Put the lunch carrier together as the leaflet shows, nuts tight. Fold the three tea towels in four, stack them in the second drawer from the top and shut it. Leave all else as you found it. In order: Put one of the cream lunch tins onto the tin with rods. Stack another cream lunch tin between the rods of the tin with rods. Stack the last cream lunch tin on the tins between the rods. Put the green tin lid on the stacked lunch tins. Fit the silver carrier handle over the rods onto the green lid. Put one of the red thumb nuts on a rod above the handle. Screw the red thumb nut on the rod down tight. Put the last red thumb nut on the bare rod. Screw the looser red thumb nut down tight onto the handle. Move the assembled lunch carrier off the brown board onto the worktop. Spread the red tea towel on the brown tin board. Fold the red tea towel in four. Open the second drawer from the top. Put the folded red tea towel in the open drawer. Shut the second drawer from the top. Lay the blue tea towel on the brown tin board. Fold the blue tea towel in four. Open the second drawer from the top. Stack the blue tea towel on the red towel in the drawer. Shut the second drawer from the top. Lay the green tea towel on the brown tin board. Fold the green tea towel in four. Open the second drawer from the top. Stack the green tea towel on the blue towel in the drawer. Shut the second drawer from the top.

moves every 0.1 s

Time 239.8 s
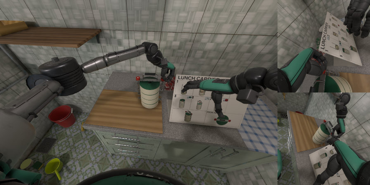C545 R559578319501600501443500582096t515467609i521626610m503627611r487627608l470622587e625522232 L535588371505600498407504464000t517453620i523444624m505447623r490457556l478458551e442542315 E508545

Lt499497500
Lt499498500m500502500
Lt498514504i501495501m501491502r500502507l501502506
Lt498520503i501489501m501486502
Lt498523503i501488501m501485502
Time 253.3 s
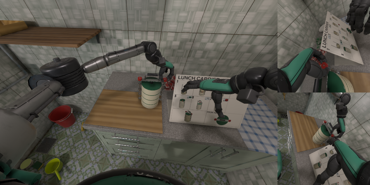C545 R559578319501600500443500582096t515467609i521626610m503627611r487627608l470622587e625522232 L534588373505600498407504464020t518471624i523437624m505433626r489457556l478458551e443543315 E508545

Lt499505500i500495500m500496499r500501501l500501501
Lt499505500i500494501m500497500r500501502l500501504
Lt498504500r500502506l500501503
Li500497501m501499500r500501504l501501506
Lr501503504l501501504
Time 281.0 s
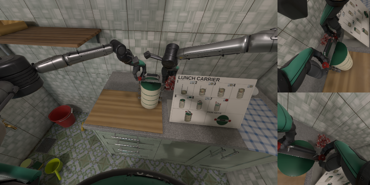C545 R535588370501600501542499591020t516530624i524564625m506566625r490543556l478541551e581509290 L496588377500600500423500436018t515470624i524437626m506436625r489457556l478458551e412538309 E508545

Rt500498500i500502500m500502500
Rt499497500i500503500m500503500
Ri500503500
Rt500499500
Rt500499500r500499502l500499502
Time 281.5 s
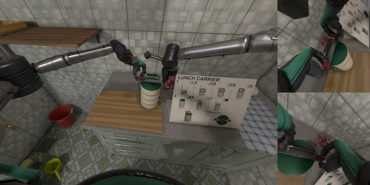C545 R535588370501600500542499591027t516527624i524569625m507569625r490543556l478541551e581509290 L496588377500600500423500436018t515470624i524438626m506436625r489457556l478458551e412538309 E508545

R499500500500499500500t500498500r500498506l500499503
R499500500500493500500r500499504l501497504
R500499499500486500500r500497504l501499505
R500499499500477500500r500498504
R500499499500471500500l500500503 Li498509497
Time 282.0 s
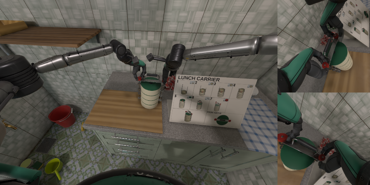C545 R535588370501600500518500598029t515525624i524569625m507569625r490539563l479539557e585509288 L496588377500600500423500436018t515470624i524438626m506436625r489457556l478458551e412538309 E508545

R500499499500468500500
R500499500500467501500r500500502l500500502
R500499500500467501500r500501501
R500499500500469500500r500501501 Lt501489497
R499499500500474500500r500501501
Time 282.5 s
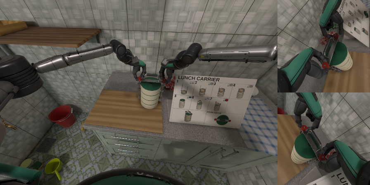C545 R535588370501600500460500592029t515525624i524569625m507569625r490540565l478539560e594514284 L496588377500600500423500436018t515470624i524438626m506436625r489457556l478458551e412538309 E508545

R499499500501481500500 Lt501488497
R500500500501490500500
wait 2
R500499499500500500500
Lt500489497
Rt500501501i500498500m500497500
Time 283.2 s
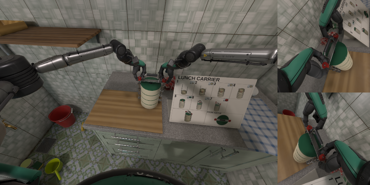C545 R535588370500600501449499586029t515525624i524569625m507569625r490540566l478539560e596518284 L496588377500600500423500436018t515470624i524438626m506436625r489457556l478458551e412538309 E508545

Rt500503501i500496500m500495500
Rt500504500i500496500m500495500
Rt500505500i500495500m500495500
Rt500502499i500499500m500499499
Rt500506498i500498499m500496498r500500499l501500499
Rt501513496i499495498m499493497r500500497l501500497
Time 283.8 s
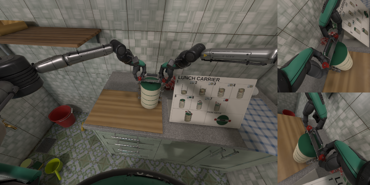C545 R535588370500600501449499586020t516529624i524565625m507565625r490540566l479539560e596517284 L496588377500600500423500436018t515470624i524438626m506436625r489457556l478458551e412538309 E508545

Rt501520494i499491497m499489496
Rr500500497
Rt500511497i499494498m500492497r500500497l501500498
Rl501500498
R500499500500504500500r500500497l500500498e497494501
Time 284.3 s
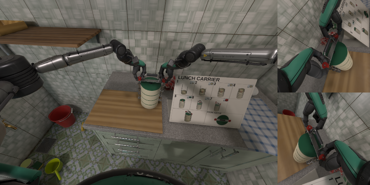C545 R535588370500600501449499586017t516532624i524564625m506564625r490540562l479539556e596518284 L496588377500600500423500436018t515470624i524438626m506436625r489457556l478458551e412538309 E508545

R500499500500510500500r500500497l500500498e495489501
R500499499500515500500
R500499499500519500500r500501497l500501498
R500500500500522500500
R500500500500522500500t500513496l500501498
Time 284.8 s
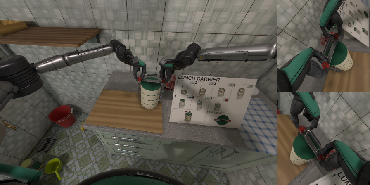C545 R535588370500600501475499597017t516531624i524564624m506564625r491541557l479540553e593511285 L496588377500600500423500436018t515470624i524438626m506436625r489457556l478458551e412538309 E508545

R500499499500522500500t500512496i499495499r499501499
R500500499500522500500l500501499
R501500500500522500500i499494499r499502499l500501499
R501500500500522500500
R501500499500522500500t501513496e483495508
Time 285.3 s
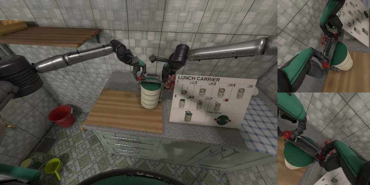C545 R535588370500600501516499599018t515531624i524563625m506564625r490542556l478542551e587509288 L496588377500600500423500436018t515470624i524437626m506436625r489457556l478458551e412538309 E508545

R501500499500522500500t501515496i499493498m499491497
R501500499499518499500t501517494i499492497m499490496
R501500499499512499500t500518494
R501500499500507500500t500519494i498491497m500489496
hold
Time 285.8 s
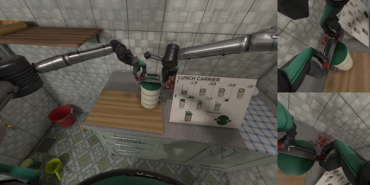C545 R535588370501600501541499591017t516531624i524563625m506564625r490543556l478542551e581508290 L496588377500600500423500436018t515470624i524437626m506436625r489457556l478458551e412538309 E508545

hold
Rt500515495i499493498m500492497
Rt500505499i500498500m500497499
Rt500499500i500501500m500501500
Rt500499500i500501500m499501500
Rt500499500i500502500m499502500
Rt499498500i500502500m500503500
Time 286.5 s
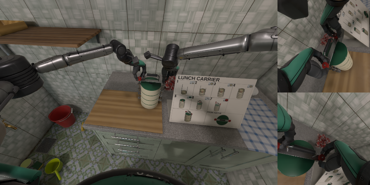C545 R535588370501600501543499590022t517528624i524566625m506565626r490543556l478542551e580508290 L496588377500600500423500436018t515470624i524438626m506436625r489457556l478458551e412538309 E508545

Rt499497500i500503500m500503500
hold
Rm500502500r500499501l500499501
Rt499499500r501497503
R499500500500498500500t499499500r500498506l501498505
R499500500500493500500i500501500r500499504l501499503
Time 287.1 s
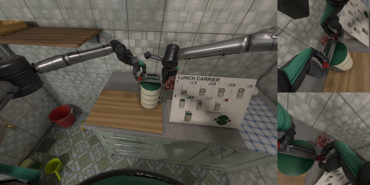C545 R535588370501600501542499591028t515526624i524568625m506569626r490540559l478540553e581508290 L496588377500600500423500436018t515470624i524438626m506436625r489457556l478458551e412538309 E508545

R500499499500486500500r500500503l501499505
R500499499500477500500t500499500r500500502l500499504
R500499500500471500500r500500502
R500499500500468500500r500500502 Lt499490497
R500499500500467500500r500500502l501500501
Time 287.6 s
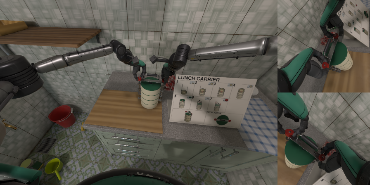C545 R535588370501600501500499600029t515525624i524569625m506569626r490540563l478539558e589509286 L496588377500600500423500436018t515470624i524438626m506436625r489457556l478458551e412538309 E508545

R500499499500467500500r500500502
R500499500500469500500r500500502
R500499500500474500500
R500500500500481500500 Lt500489497
R500500500500490500500
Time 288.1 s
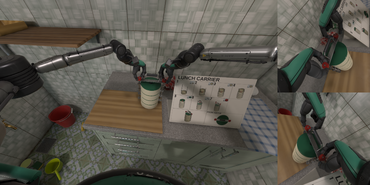C545 R535588370501600501451500587029t515525624i524569625m506569626r490540566l479539559e595516284 L496588377500600500423500436018t515470624i524438626m506436625r489457556l478458551e412538309 E508545

R500500499500496500500
R499499499
hold
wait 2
Rt500504500i500496500m500494500
hold
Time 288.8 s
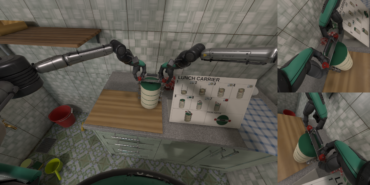C545 R535588370501600500448500586028t515525624i524568625m506568626r490540566l479539559e596517284 L496588377500600500423500436018t515470624i524438626m506436625r489457556l478458551e412538309 E508545

Rt500504500i500496500
Rt500504500i500496500m500499499
Rt500504500i500496500m500500499
Rt500503499i499499499m500496498
Rt501511496i499495498m500492497r500501498l500501498
Rt502518494i498491497m499488496r500500497l500500497
Rt502519494i499490497
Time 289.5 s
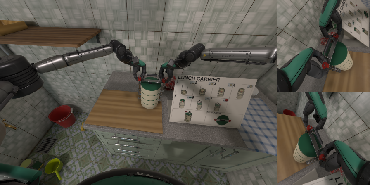C545 R535588370501600500448500586018t515531624i524564625m506563625r490540563l479539557e596517284 L496588377500600500423500436018t515470624i524438626m506436625r489457556l478458551e412538309 E508545

Rr500500497l501500498
R500499499500503500500r500500497l501501498
R500499499500507500500l501501498
R500500499500512500500t501518494r500500497l500500498e494487501
R500500499500518500500l500500498
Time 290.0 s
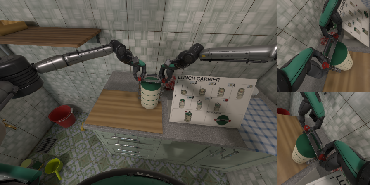C545 R535588370500600500457500590017t515531624i524564625m505563625r490540560l479540554e595514284 L496588377500600500423500436018t515470624i524438626m506436625r489457556l478458551e412538309 E508545

R500500500500521500500
R500500500500522500500r500501498l500501498
R500500499500522500500t501515495i498492498m500492497
R500500499500522500500t501512497i498494499m501493498
R500500500500522500500r499501499l500501499
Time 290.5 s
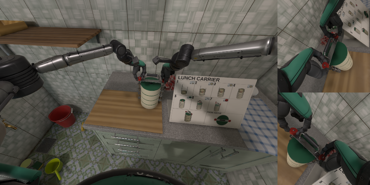C545 R535588370500600501499499600018t515531624i523564625m506563625r490541557l479541552e589508286 L496588377500600500423500436018t515470624i524438626m506436625r489457556l478458551e412538309 E508545

R500500500500522500500i499493498
R500501499500522500500
R500501499500522500500t501513496m499493497r500501499
R500501499500519499500
R500501499500515499500
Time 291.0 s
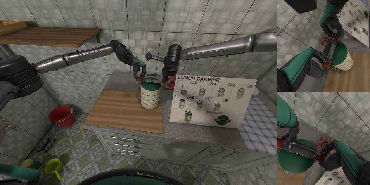C545 R535588370501600501537499593017t516531624i524564625m506563625r490542556l478541551e582507289 L496588377500600500423500436018t515470624i524438626m506436625r489457556l478458551e412538309 E508545

R501501499499510500500t501516495i499492498m500492497r500501499
Rt501517494i499491497m500491497
Rt501519494i498490497m500490497
Ri498490497
hold
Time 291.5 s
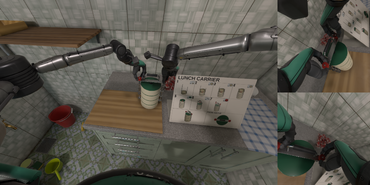C545 R535588370500600500543499590017t516531624i524564625m507562626r490543556l478541551e580507290 L496588377500600500423500436018t515470624i524438626m506436625r489457556l478458551e412538309 E508545

Rt500509497i499495498m500495498
Rt500500499i501500500m500500499
Rt500499500i500501500m500501500
R500500499t500499500i500502500m500502500
Rt500498500i500502500m500502500
Rt500498500i500503500m500503500
Rt500497500i500503500m500503500
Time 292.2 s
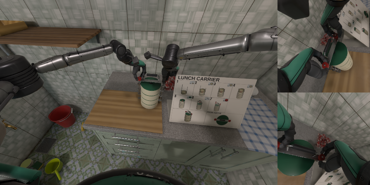C545 R535588370500600500542500591024t516527624i524567625m507566625r490543556l478541551e580507290 L496588377500600500423500436018t515470624i524438626m506436625r489457556l478458551e412538309 E508545

Ri500502500m500504500r500499502l500499501
Rt499498500r500497503l501497503
Rr500498506l500498505
R500500500501496500500r500499504l500499503
R500500500500490500500r500500503l500500502e505497496
